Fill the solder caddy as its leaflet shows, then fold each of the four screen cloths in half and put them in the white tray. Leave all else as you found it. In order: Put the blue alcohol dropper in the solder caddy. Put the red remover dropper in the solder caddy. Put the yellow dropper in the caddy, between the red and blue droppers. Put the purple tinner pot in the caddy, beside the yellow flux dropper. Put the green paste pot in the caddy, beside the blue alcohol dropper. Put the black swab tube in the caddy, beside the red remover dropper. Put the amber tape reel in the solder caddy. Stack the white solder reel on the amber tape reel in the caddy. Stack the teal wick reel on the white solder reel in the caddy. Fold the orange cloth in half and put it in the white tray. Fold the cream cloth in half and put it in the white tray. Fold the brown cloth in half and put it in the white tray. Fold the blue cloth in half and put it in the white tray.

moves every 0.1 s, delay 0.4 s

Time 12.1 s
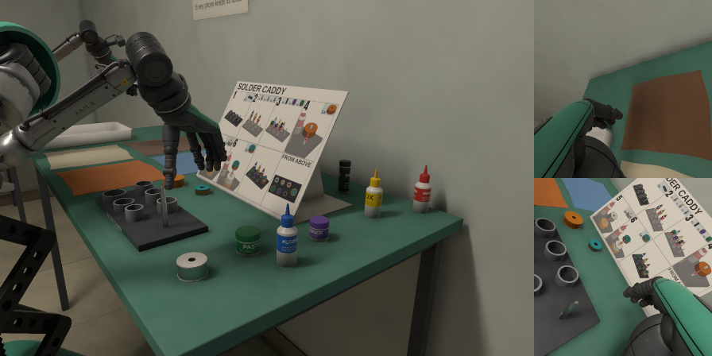C518 R466553411500600500535500594096t515488623i521606624m504606625r487607622l472604602e389545378 L376534586500600500466500406096t515512623i521394624m504394625r487393622l472396602e295529549

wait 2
Ri501500500r500489501l500498501
Ri502500500m501500500r500458494l502476507
Ri502500500m502500500r502437467l506446496
Rm502500500r503449447l507439468
Rr502476456l505461455
Rl501489465
Rr500500496l500501484
Rr500500498l500501494
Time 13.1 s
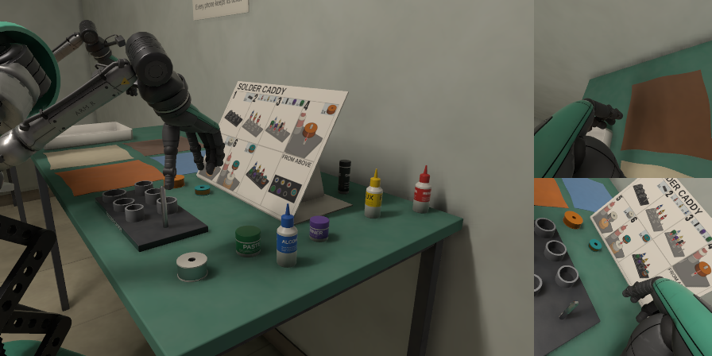C518 R466553411500600500535500594096t515488623i523605624m505606625r488550603l476563606e389545378 L376534586500600500466500406096t515512623i521394624m504394625r487393622l472396602e295529549

R501500499r500501496l501500497
R504500498500501500500r500500498
R508500497500502500500r500500498
R513500495500503500500i501498501r500501499
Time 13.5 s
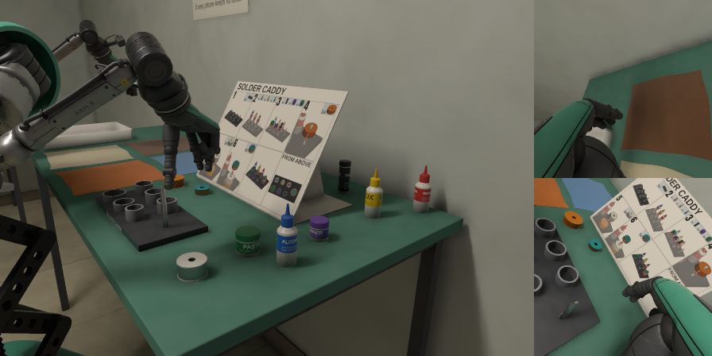C518 R466552411500600500535500594096t515488623i523606624m506606625r490539570l478539562e389545378 L376534586500600500466500406096t515512623i521394624m504394625r487393622l472396602e295529549

R519500492500504500500t500506501i500491501m500494500
R525500489500504500500t500511501i500486501m500488500
R529500487500505500500t500511501i500488500m500488500
R531500487500506500500t500512500i500490500m500488500
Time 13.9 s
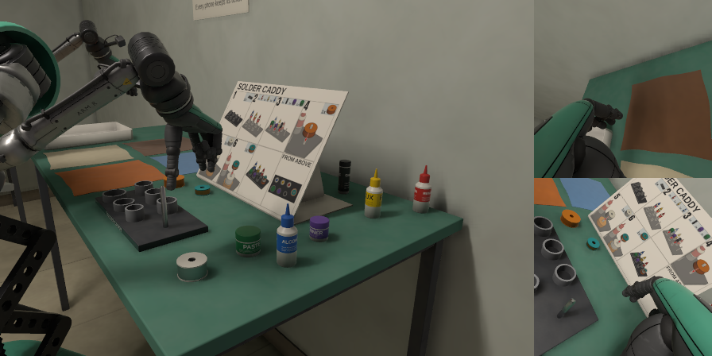C518 R468553410500600500537500593096t515488623i523606624m506606625r490539567l479539560e391544378 L376534586500600500466500406096t515512623i521394624m504394625r487393622l472396602e295529549

R532501487499507499500t500511500i500496500m500490500
R532501487499507499500t500505500i500496500m500495500
R532501486500507499500t500502500i500501500m501500500
R531502486500506500500t500508500i500496500m500497500r500500499l500500499
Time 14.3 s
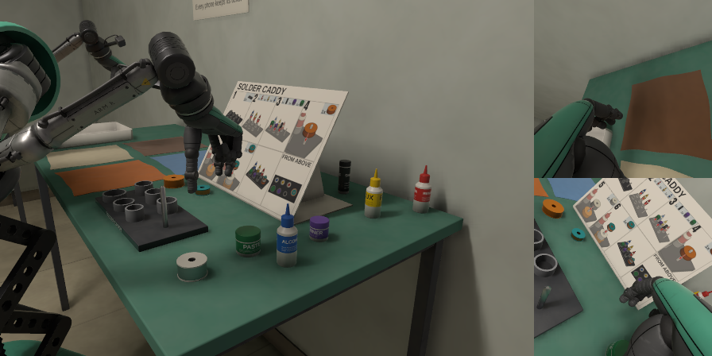C518 R479553405499600501543500590079t515499624i523591625m506594625r490540566l479539560e399541378 L376534586500600500466500406096t515512623i521394624m504394625r487393622l472396602e295529549

R531505486499506500500t500502500i500498500m500498500e524496511
R530510487499506499500t500508500i500496500m500495500e520500512
R526515489499506499500t500498500i500501500m500499500
R521520490499505499500i500501500r500500501
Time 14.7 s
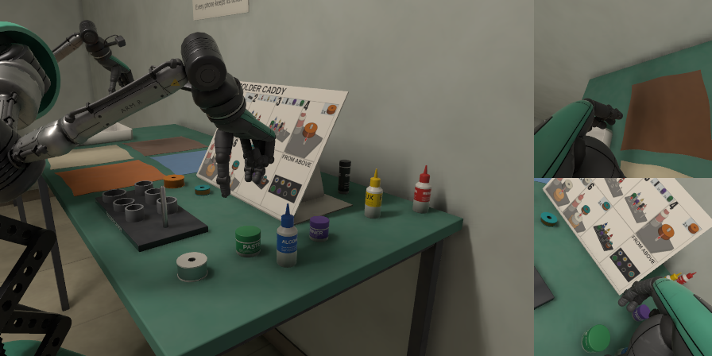C518 R493553399499600501552500585066t515506624i523587626m506588625r490540566l479539560e408537380 L376534586500600500466500406096t515512623i521394624m504394625r487393622l472396602e295529549

R516520492500504499500t500496500m500501500
R512518495500503499500
R508514496
R505508498
